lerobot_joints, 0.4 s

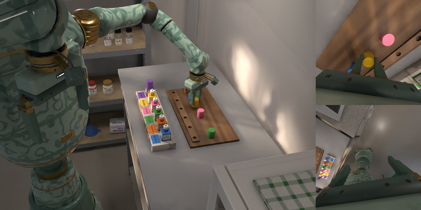R joints 137 39 -103 95 -101 129 -170, 409 -202 499, 0 0 -100, 0 -100 0, 110. L joints 75 83 -108 83 110 -63 3, 335 578 51, 1 0 -100, -24 -97 0, 30. Torso joints 434. Base. Camera 822 -502 879, -44 68 -59, 84 54 0
{"right_j1.pos": 137.2, "right_j2.pos": 39.4, "right_j3.pos": -103.2, "right_j4.pos": 95.1, "right_j5.pos": -101.2, "right_j6.pos": 128.6, "right_j7.pos": -170.4, "right_grip.pos": 100, "left_j1.pos": 75.1, "left_j2.pos": 83.4, "left_j3.pos": -107.5, "left_j4.pos": 83.5, "left_j5.pos": 109.6, "left_j6.pos": -63.3, "left_j7.pos": 2.7, "left_grip.pos": 27, "t1.pos": 433.7, "forward.pos": 0.0, "left.pos": 0.0, "turn_left.pos": 0.0}

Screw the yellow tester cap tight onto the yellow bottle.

{"right_j1.pos": 137.2, "right_j2.pos": 39.4, "right_j3.pos": -103.2, "right_j4.pos": 95.1, "right_j5.pos": -101.2, "right_j6.pos": 128.5, "right_j7.pos": -170.5, "right_grip.pos": 100, "left_j1.pos": 76.9, "left_j2.pos": 96.6, "left_j3.pos": -102.5, "left_j4.pos": 102.2, "left_j5.pos": 106.0, "left_j6.pos": -72.1, "left_j7.pos": 55.6, "left_grip.pos": 21, "t1.pos": 433.7, "forward.pos": 0.0, "left.pos": 0.0, "turn_left.pos": 0.0}
